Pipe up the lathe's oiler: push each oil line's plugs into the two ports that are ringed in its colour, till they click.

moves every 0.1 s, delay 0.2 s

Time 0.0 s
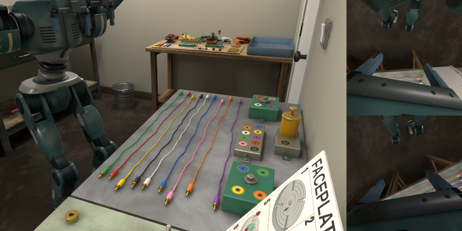C526 R408543504499600500563500578110e351499457 L422540553500600500562500578110e457488619

hold
B503499501
B509497504
B519494509
B529491513
B539487517
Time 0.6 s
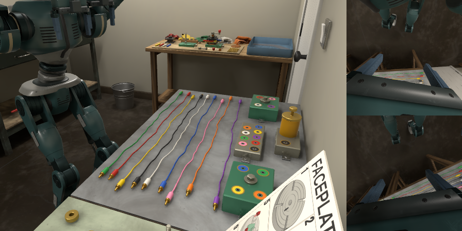C526 R411543502500600500562500579110e354499454 L424540551500600500561500579110e458488617

B547485521
B553483525
B559482527
B563480529
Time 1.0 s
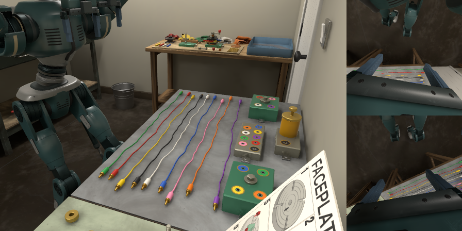C526 R429543487500600500556500583110e372499438 L438540537500600500556500583110e467488607

B567480530
B568479531
B569479531
B567479531
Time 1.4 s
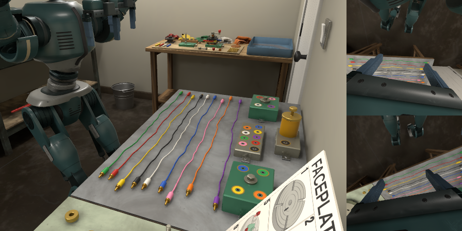C526 R450543473500600500550500587110e400499417 L455540522500600500549500587110e480488593

B564481530
B560482528
B554483525
B547485521
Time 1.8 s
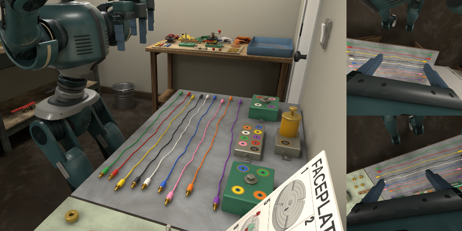C526 R474543458499600500542500591110e429499399 L476540508500600500542500591110e494488581

B539487518
B531490514
B521493510
B511497505
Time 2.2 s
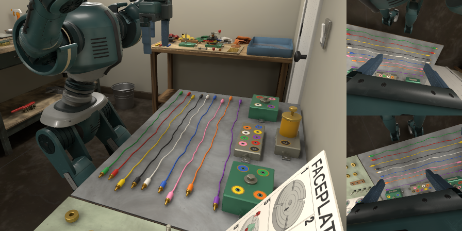C526 R491543450499600500537500593110e449499388 L489540500500600500537500593110e503488574

hold
hold
hold
hold
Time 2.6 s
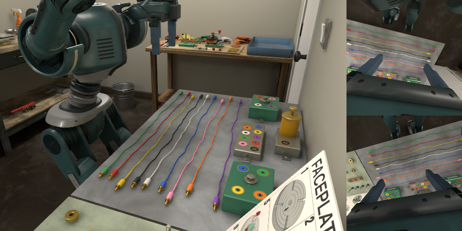C526 R493543449500600500536500593110e452499387 L491540500500600500536500593110e505488573

hold
hold
L502499499499498500500
L506498496497495500500
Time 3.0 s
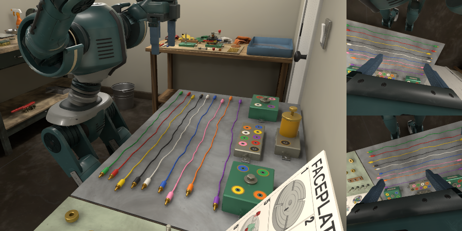C526 R493543449500600500536500593110e452499387 L491540499500600500536500593110e505488573

L511496493494492500500e505508504
L517495491492489501500e508512506
L523494489490485501500e508515508
L528492488488480502500e508516509
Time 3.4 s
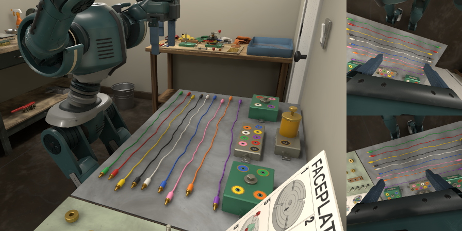C526 R493543449500600500536500593110e452499387 L497538496500600491523509597110e506491575

L534491489487476502500e509520511
L542490490485472503500e509523513
L542494491485472506500e507523514
L520502487486481512500e505517511
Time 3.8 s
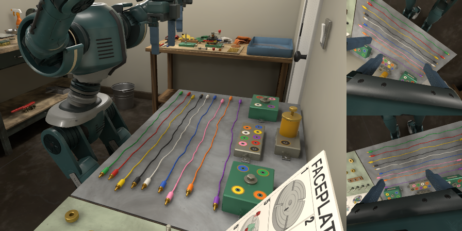C526 R493543449500600500536500593110e452499387 L512535492503596472487528595110e510498579

L493511480486491517500e503512508
L479513475485495520500e501508506
L477511474484494522500e500508506
L480507474484491525500e501508506
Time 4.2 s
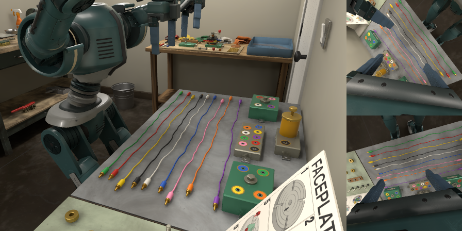C526 R493543449500600500536500593110e452499387 L511538485488589455467539586110e512504583

L483504474483488527500e501509506
L489501474483485528500e501510507
L496499475484482528500e501511507
L505499477485478529500e500511507
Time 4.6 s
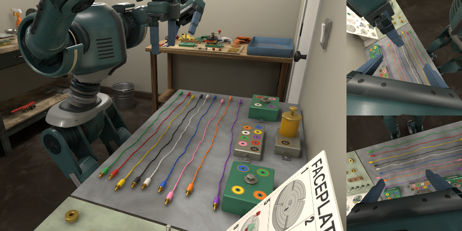C526 R493543449500600500536500593110e452499387 L504540474468567433439540568110e512508585

L514500480486475530500e500511507
L524503485487471530500e499511508
L534509490489468530500e499511509
L541517497492466530500e499511508
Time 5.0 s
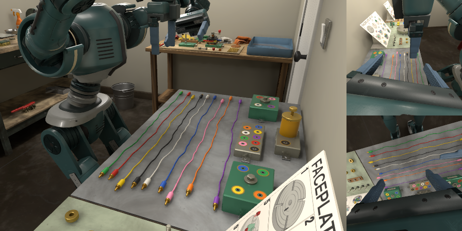C526 R493543449500600500536500593110e452499387 L509540465474538411407517534110e512512588

L547526505495464529500
L550537515498461529500
L550543521501460527500e499509505
L549541520503461523500e504504496
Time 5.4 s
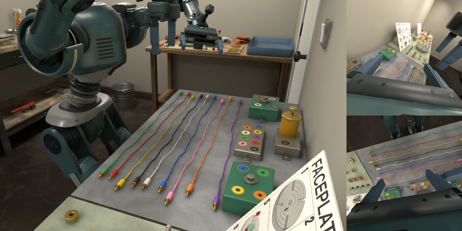C526 R493543449499600500536500593110e452499387 L527551467510526404404476483110e511517591

L547540519506463520500e509499487
L542540523507464517500
L535544530508463518500
L526547537507459523500
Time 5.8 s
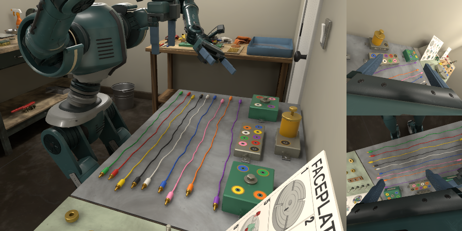C526 R493543449500600500536500593110e452499387 L548570478552544426444453432110e514518588

L517549542507457525500e511496478
L507547546507456524500e511497477
L498542550509457520500e510497478
L490535552511459516500e509498479
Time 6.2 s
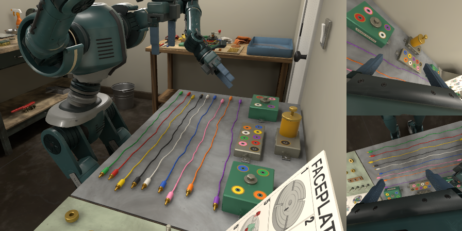C526 R493543449499600500536500593110e452499387 L554588493564567463501451413110e518517580

L484528552513462513500e508500479
L479521549514465510500e507499480
L476514546515468507500
L475507543516471504500
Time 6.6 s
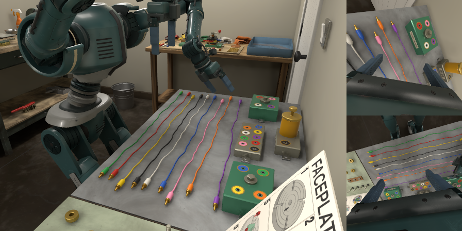C526 R493543449499600500536500593110e452499387 L546601517555582516561474425110e522517573

L476500538516475503500
L477496533516478501500
L479493528515482500500
L481492523514485500500
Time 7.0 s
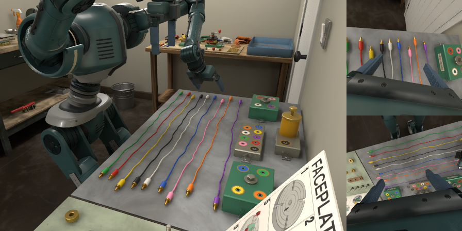C526 R493543449500600500536500593110e452499387 L537602531542577548582490444110e524518566

L484491519512488500500
L487491515510490499500
L489493512508492499500
L492495508507495500500
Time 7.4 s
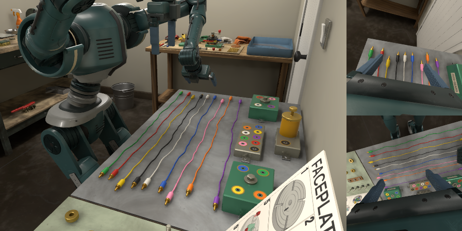C526 R493543449500600500536500593110e452499387 L530597540531565569592498461110e525518562

L496496505504497500500
hold
hold
hold
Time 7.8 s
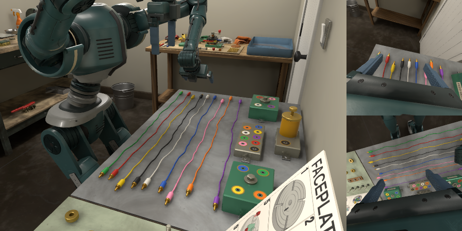C526 R493543449499600500536500593110e452499387 L528596542528562573593500464110e525518561

hold
R500500502501500500500
R499501505503501501500
R498503509505502502500
R497504514507503502500e500500500
R496505519510505503500e500499500
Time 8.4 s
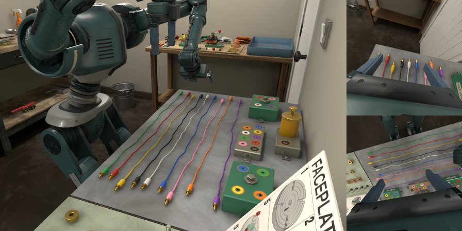C526 R493543451498600504537497593110e453500387 L528596542528562573593500464110e525518561

R495504524512506504500e501500500 L499500500
R495503528515508506500e502503500
R494502532517509507500e502503500
R494500535519511509500e502504499
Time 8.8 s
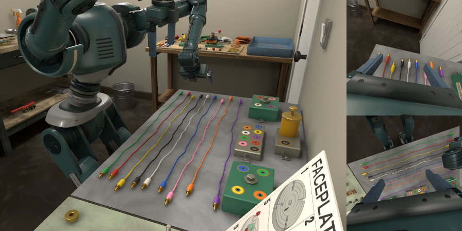C526 R491545461494598520546485588110e453500387 L528596542528562573593500464110e525518561

R494497538520513510500e503504499
R496494540521516512500e503505499
R498490541523518515500e503505499
R501485541524521517500e503506499
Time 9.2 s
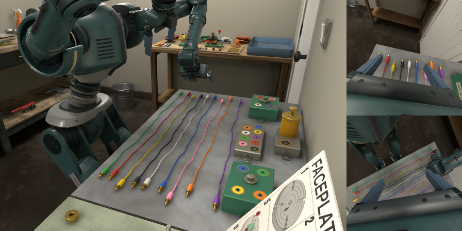C526 R489544476487587548564470571110e454501387 L528596542528562573593500464110e525518561

R506481539525523519500e503506498
R511479536525526522500e503506499
R518477532525528525500e503506499
R525477527524530527500e503507499
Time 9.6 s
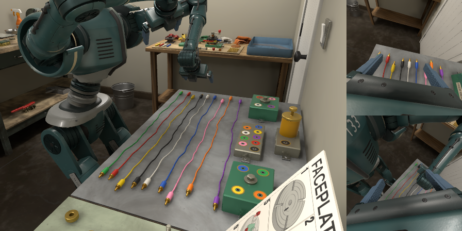C526 R491537492488561579590473535110e455503386 L528596542528562573593500464110e525518561

R533478520524532529500e504508499
R541483512524534531500e504508498
R547489503523535532500e503508497
R551499493521536534500
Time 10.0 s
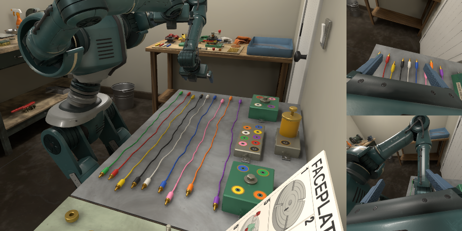C526 R506528501514526595597517481110e457506386 L528596542528562573593500464110e525518561

R553509484520538536500
R553520475518539536500
R549532466516540536500
R543543458514541536500e503508499
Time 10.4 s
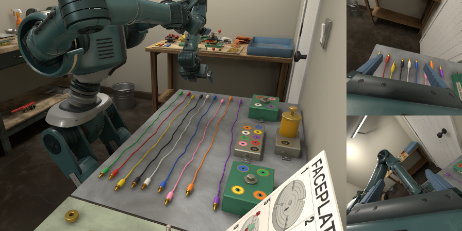C526 R525531496548518586562562452110e458509386 L528596542528562573593500464110e525518561

R534553452512542535500
R523562446508542535500
R510566442505541533500
R496568439502541532500
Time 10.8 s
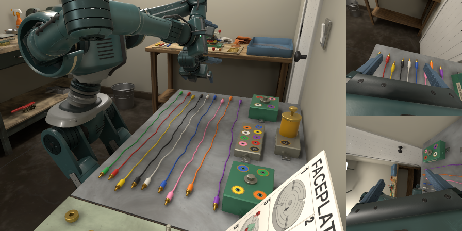C526 R540556473577543546482585451110e460512385 L528596542528562573593500464110e525518561

R484568437498540530500
R472565437494538529500 L500500500501500500500
R462558439490536527500
R454550441488534525500
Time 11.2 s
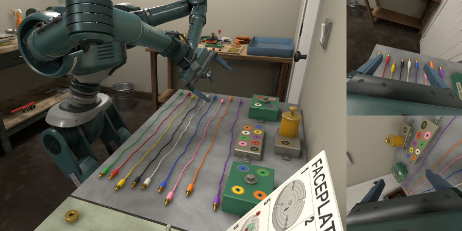C526 R532583448565576502427564475110e461515385 L528596542528561574593500464110e525518561

R449540445486531524500e504507501
R446531448484528523500
R445522453483525521500
R446513458483522519500
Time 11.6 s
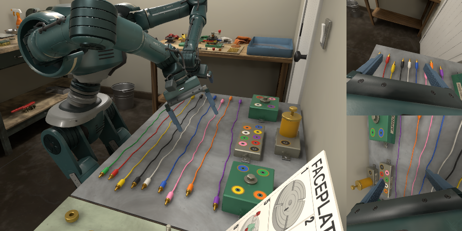C526 R513598428535588468407536499110e462517385 L528596542528561574593500464110e525518561

R449506464483519518500
R454500469483516517500
R460496474484513515500e504505502
R465493479486511513500
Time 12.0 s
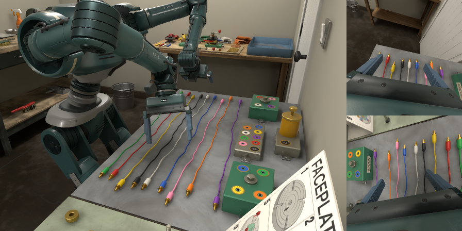C526 R490601411496579439403512522110e463518386 L528596542528561574593500464110e525518561

R470492483488509511500
R476492487490507509500
R482492490492506507500
R487493493493504505500
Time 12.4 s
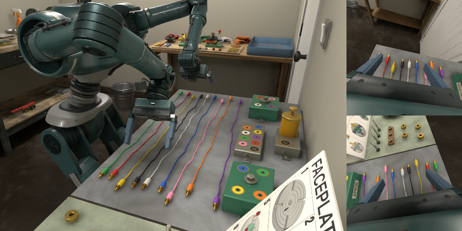C526 R478598404477567429405502533110e464519386 L528596542528561574593500464110e525518561

R491496495495503504500
hold
hold
hold
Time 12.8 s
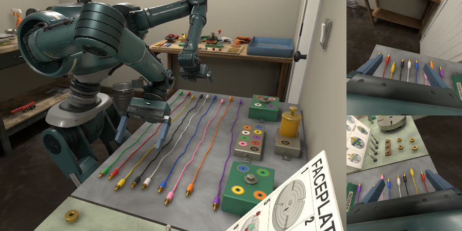C526 R475596402472561426407500536110e464519387 L528596542528561574593500464110e525518561

R500501499500500500493 L501501500500500500493
R500502499500500500480 L501503501500500500479
R499504498 L501505501
R499505498500500500475 L501506501500500500475
R498506497 L502507501
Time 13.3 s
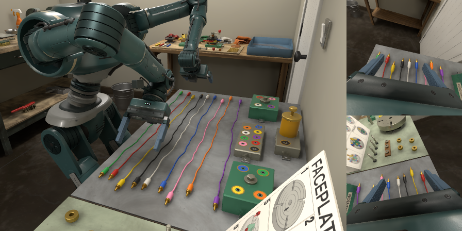C526 R475597402472561426407500536094e464520387 L528597542528561574593500464094e525519561

R498507496500500500476 L502507502500500500476
R499508496 L501507502
R499507497501500500476 L501507502500500500476
R499507497 L502508502
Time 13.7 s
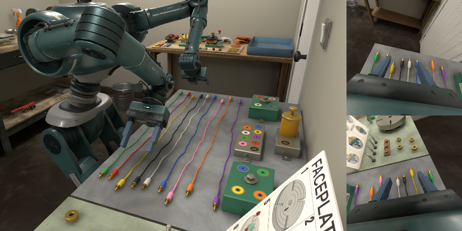C526 R474600400471561426407500536057e464522386 L529600543528561574593500464057e526521560

R499507497500500500479 L502508502500500500480
R499507497 L502507502
R499506497500500500488 L501506501500501500488
R499506497 L501506501
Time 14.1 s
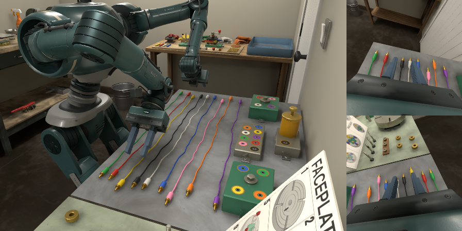C526 R474602399471562427407500536028e464523385 L530603543528561574593500464028e526522560

R499506497 L501507502
R499510496 L503511503
R498513495 L504514504
R498511495 L503511503
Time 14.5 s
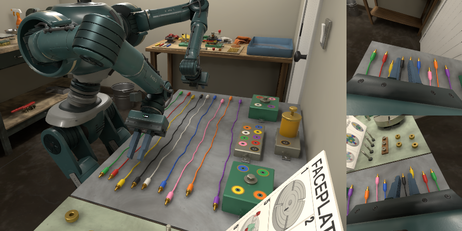C526 R473605398471562427407500536020e464525385 L530606544529561574593500464020e527524560

R499506497 L501506501
hold
hold
hold
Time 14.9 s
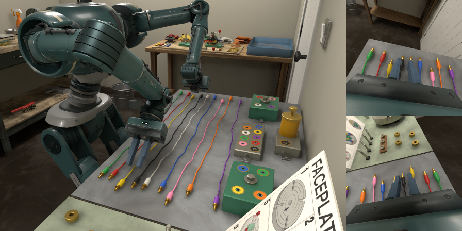C526 R473609396471562427407500536020e463527384 L531610545529561574593500464020e527526560

R502507496 L501506505
R504515492500499500500 L501513509
R504519492 L501518509
R502517495 L501517505
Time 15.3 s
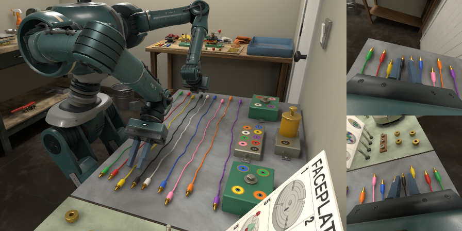C526 R474613394472562426406500535020e464529384 L532613547529561574593500464020e527528561

R501515498 L500514503
R500512499 L500511501
R500509500 L500508500
R500506500 L500505500
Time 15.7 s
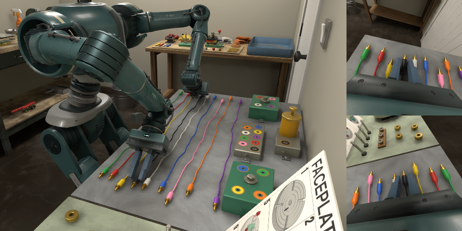C526 R474618393472562426406500535020e465533384 L532618548529561574593500464020e528532560

hold
L500504500
R501503500501500499480 L500504500500500500480
hold
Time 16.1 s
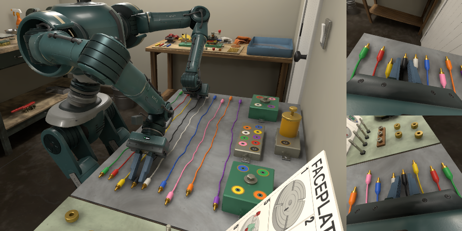C526 R474619393472561426406500535020e465534385 L532619548529560574593500464020e528533560

hold
hold
hold
hold
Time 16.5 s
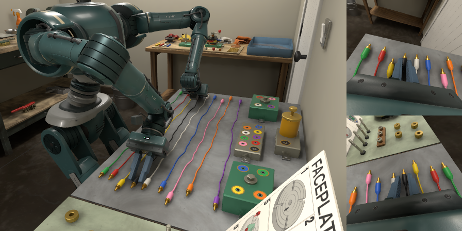C526 R474619394472561426406500535013e465534385 L531619549529560575593500464012e528533559

hold
hold
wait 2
R503494499503502499500 L503495497496497501500
R505484499505505498500 L503485495494493502500
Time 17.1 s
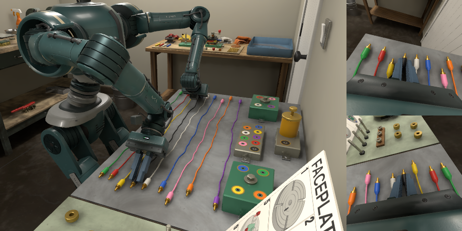C526 R474619394472562426407500536012e465534385 L531619549528560575593501464012e528533559

R507471498508510496500 L503472489491488502500
R509464498509514495500 L502464482489484502500
R515461497511516494500 L505460474487480502500
R519461496512517493500 L507461469487479502500
